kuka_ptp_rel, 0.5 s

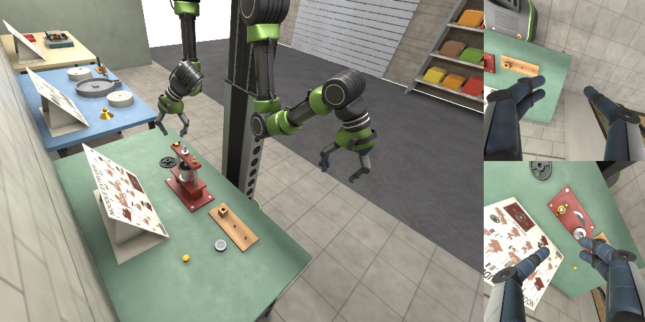R joints -58 7 115 -45 -113 -109, 359 84 337, 4 3 -100, -83 56 -2, 45, tips 0 -31 145, 12 30 146, -12 30 146. L joints 77 13 127 -16 -102 -165, 147 655 437, 0 1 -100, -20 98 1, 59, tips 0 39 146, 12 -37 146, -12 -37 146. Torso joints 796. Base. Camera 693 789 856, -55 -52 -65, -74 67 9

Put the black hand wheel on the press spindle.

R: PTP_REL {A1 16.15, A2 -6.71, A3 9.41, A4 2.67, A5 1.21, A6 -9.03}
R: GRIP(44.6)
L: PTP_REL {A1 -16.91, A2 -11.76, A3 9.07, A4 -7.34, A5 -0.25, A6 8.99}
L: GRIP(59.0)
